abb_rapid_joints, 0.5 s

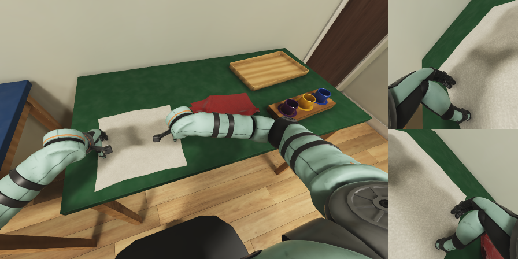R joints 55 38 -58 109 54 -102 107, 507 -89 12, 1 1 -100, 100 -5 1, 59, tips 13 3 104, 18 75 105, 3 76 105. L joints 40 43 -40 112 52 -94 82, 514 166 12, 1 -1 -100, -100 5 -1, 60, tips 12 -3 104, 18 -75 106, 3 -76 105. Torso joints 218. Base. Camera 148 -26 531, 54 -23 -81, -32 -94 5
T_ROB_R: MoveAbsJ [54.6,38.2,-58.2,108.9,54.1,-102.4,107.4], vmax, fine, tool0;
T_ROB_R: g_MoveTo 59.4;
T_ROB_R: Set_thumb [12.8,3.4,104.2];
T_ROB_R: Set_index [18.0,75.2,105.5];
T_ROB_R: Set_middle [3.1,75.5,104.8];
T_ROB_L: MoveAbsJ [39.7,43.1,-39.7,111.8,52.2,-94.0,82.0], vmax, fine, tool0;
T_ROB_L: g_MoveTo 59.9;
T_ROB_L: Set_thumb [12.3,-3.0,104.3];
T_ROB_L: Set_index [18.0,-75.3,105.6];
T_ROB_L: Set_middle [3.3,-75.8,104.9];
Set_torso [218.2];
Set_base [0.0,0.0,0.0];

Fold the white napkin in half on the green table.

T_ROB_R: MoveAbsJ [54.5,38.1,-58.3,108.3,53.8,-101.7,107.0], vmax, fine, tool0;
T_ROB_R: g_MoveTo 37.5;
T_ROB_R: Set_thumb [12.7,11.3,104.2];
T_ROB_R: Set_index [18.0,60.8,105.5];
T_ROB_R: Set_middle [3.5,68.6,104.8];
T_ROB_L: MoveAbsJ [39.8,43.1,-39.7,111.3,52.3,-93.6,81.7], vmax, fine, tool0;
T_ROB_L: g_MoveTo 33.2;
T_ROB_L: Set_thumb [12.7,-17.7,104.3];
T_ROB_L: Set_index [18.0,-61.2,105.0];
T_ROB_L: Set_middle [3.2,-62.4,104.9];
Set_base [0.0,0.2,0.0];
